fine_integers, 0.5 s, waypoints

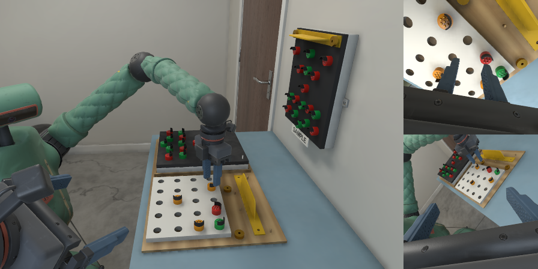R 492 -568 310, 43 81 -40, 73 -57 -37, 110. L 716 -219 118, 0 0 -100, 48 -88 0, 37. Base. Camera 617 -887 561, 9 91 -41, 99 -10 1
49219,-56781,30991,-20263,-6994,-10222,11000,71603,-21908,11772,30413,7833,39,3722,0,0,0

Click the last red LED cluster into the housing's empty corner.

49256,-56740,31012,-20253,-6983,-10220,11000,72621,-25795,8447,29965,9278,73,3722,4,-1,1
